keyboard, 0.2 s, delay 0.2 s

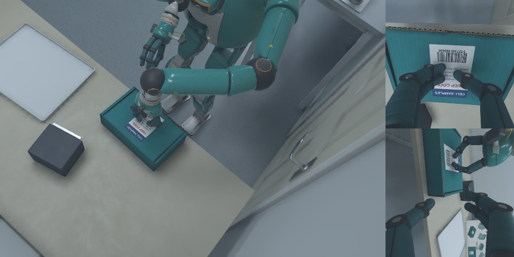R 18 976 687, -34 50 -79, -34 -85 -39, 52, tips 0 -35 145, 12 34 147, -12 34 146. L 18 1026 506, -4 100 0, 76 3 -65, 13, tips 0 15 143, 12 -15 145, -12 -16 145. Base. Camera 1963, 15 89 42, 99 -17 0

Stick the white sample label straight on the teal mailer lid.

R> x1 L> d7 w8 z5
